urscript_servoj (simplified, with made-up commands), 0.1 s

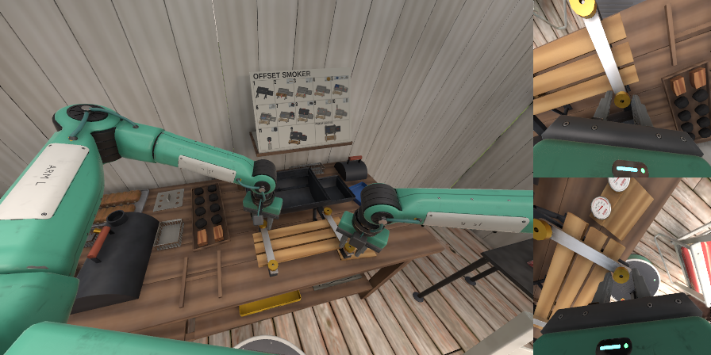R joints 100 53 -113 131 -97 75 -72, 427 -214 164, 3 0 -100, -49 -87 -1, 36. L joints 101 25 -112 113 -87 71 75, 485 57 163, -1 1 -100, 18 98 1, 36. Torso joints 636. Base. Head 6 41. Camera 139 8 675, 75 8 -66, 10 -99 0
right: servoj([1.7376, 0.9237, -1.9649, 2.2923, -1.6985, 1.3065, -1.2635])
right: rq_move(171)
left: servoj([1.7643, 0.4292, -1.9630, 1.9668, -1.5205, 1.2319, 1.3079])
left: rq_move(171)
set_torso([0.636])
set_base([0.000, 0.000, 0.0000])
set_head([0.1032, 0.7154])

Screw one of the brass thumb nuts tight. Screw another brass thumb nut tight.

right: servoj([1.7476, 0.9296, -1.9815, 2.2902, -1.6932, 1.2836, -1.7679])
left: servoj([1.7701, 0.4256, -1.9724, 1.9614, -1.5073, 1.2198, 1.7879])
set_torso([0.638])
set_base([0.000, 0.000, -0.0001])
set_head([0.1020, 0.7159])
